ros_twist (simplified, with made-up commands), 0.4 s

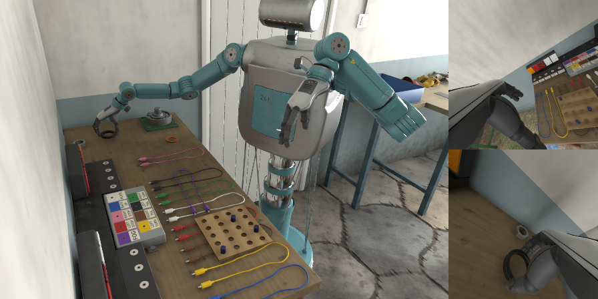R 450 -676 891, 1 -2 -100, 76 -65 2, 59, tips 15 9 124, 21 83 125, 4 83 125. L 490 265 1215, 0 0 -100, -100 0 0, 96, tips 15 12 123, 21 -106 124, 4 -106 125. Base. Camera 1197 582 1578, -69 -53 -49, -62 78 3

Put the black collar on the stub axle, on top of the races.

right_twist: {linear: {x: -0.225, y: 0.018, z: 0.075}, angular: {x: 0.00, y: 0.00, z: 0.00}}
right_gripper: {position: 0.045}
right_thumb: {thumb_x: 0.000, thumb_y: 0.000, thumb_z: 0.000}
right_index: {index_x: 0.000, index_y: 0.000, index_z: 0.000}
right_middle: {middle_x: 0.000, middle_y: 0.000, middle_z: 0.000}
left_twist: {linear: {x: 0.000, y: 0.000, z: 0.000}, angular: {x: 0.00, y: 0.00, z: 0.00}}
left_gripper: {position: 0.096}
left_thumb: {thumb_x: 0.000, thumb_y: 0.000, thumb_z: 0.000}
left_index: {index_x: 0.000, index_y: 0.000, index_z: 0.000}
left_middle: {middle_x: 0.000, middle_y: 0.000, middle_z: 0.000}
cmd_vel: {linear: {x: 0.000, y: 0.000}, angular: {z: 0.000}}
